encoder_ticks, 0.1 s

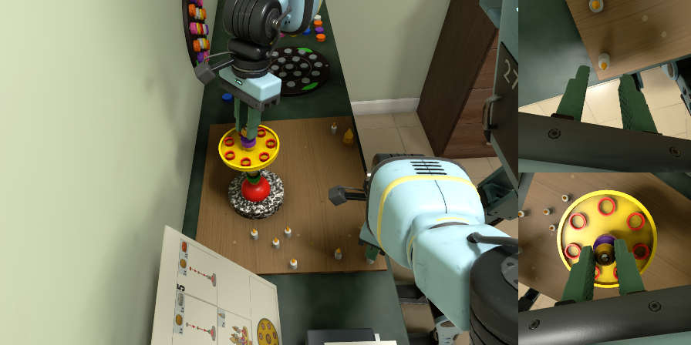R joints 109 15 -86 74 -92 83 15, 577 -28 1053, 15 15 -98, 70 -71 0, 21. L joints 120 32 -127 127 80 -59 -116, 339 142 897, 0 -1 -100, -50 -86 1, 32. Torso joints 476. Base. Camera 498 485 1535, 8 -64 -77, -100 -3 -8
3288,2215,1070,2892,997,2997,2218,21,3413,2410,604,3492,2963,1375,727,32,476,0,0,2048

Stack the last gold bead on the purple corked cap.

3281,2216,1066,2894,991,2990,2219,37,3412,2410,604,3492,2963,1375,727,32,476,0,0,2048
